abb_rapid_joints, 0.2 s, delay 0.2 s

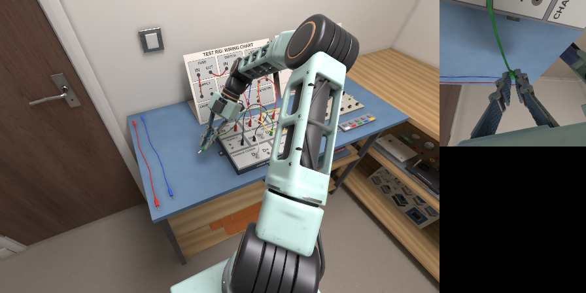R joints 45 54 34 84 3 71 43, 500 -68 100, -20 58 -79, -90 -43 -9, 11. Torso joints 371. Base. Camera -8 103 684, 60 -27 -75, -41 -91 0
MoveAbsJ [45.4,54.2,34.1,84.2,2.5,71.3,43.4], vmax, fine, tool0;
g_MoveTo 10.5;
Set_torso [370.5];
Set_base [0.0,0.0,0.0];

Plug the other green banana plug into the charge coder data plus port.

MoveAbsJ [62.0,35.1,43.9,97.4,2.3,65.5,24.3], vmax, fine, tool0;
g_MoveTo 0.0;
Set_base [0.0,-0.2,0.0];
